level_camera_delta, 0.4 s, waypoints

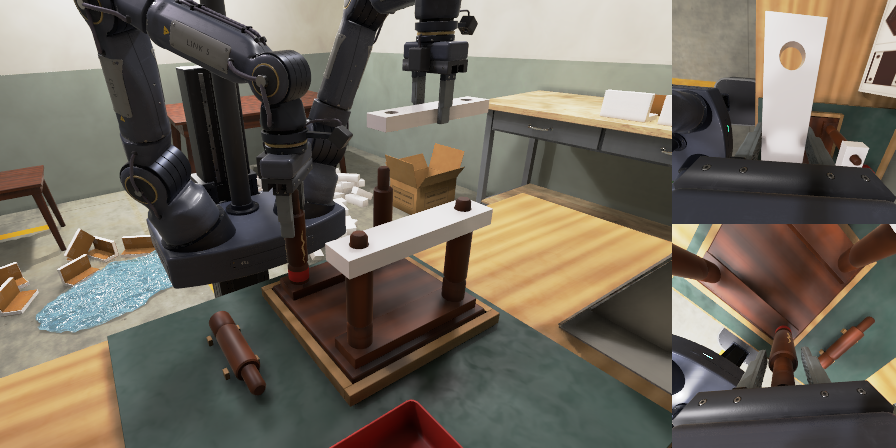R -80 281 589, 0 100 0, -21 0 -98, 48. L 168 146 745, 0 100 0, 53 0 -85, 54. Base. Camera 458, -1 44 90, 100 3 0

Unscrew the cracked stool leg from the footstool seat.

R500500500500605500500 L500500500500500501496 B500500500
